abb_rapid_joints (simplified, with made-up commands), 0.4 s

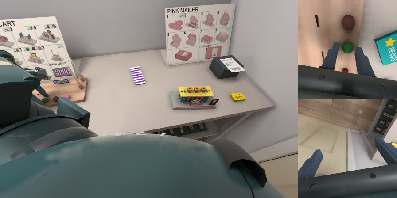R joints 151 70 -117 113 -60 111 -119, 331 -335 1142, 0 0 -100, 30 95 0, 110. L joints 102 129 -108 101 -99 82 -86, 133 632 838, 0 0 -100, -86 -51 0, 35. Torso joints 357. Base. Head 31 53. Camera 93 38 1277, 52 31 -80, 51 -86 0
T_ROB_R: MoveAbsJ [150.6,70.1,-116.8,112.8,-59.7,110.6,-119.1], v10, fine, tool0;
T_ROB_R: g_MoveTo 110.0;
T_ROB_L: MoveAbsJ [101.7,128.9,-108.5,100.8,-99.1,82.2,-85.7], v10, fine, tool0;
T_ROB_L: g_MoveTo 34.7;
Set_torso [357.3];
Set_base [0.0,0.0,0.0];
Set_head [30.7,52.7];

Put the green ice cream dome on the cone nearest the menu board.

T_ROB_L: MoveAbsJ [102.9,128.9,-110.3,100.3,-99.9,81.3,-85.8], v30, fine, tool0;
Set_head [30.6,52.6];
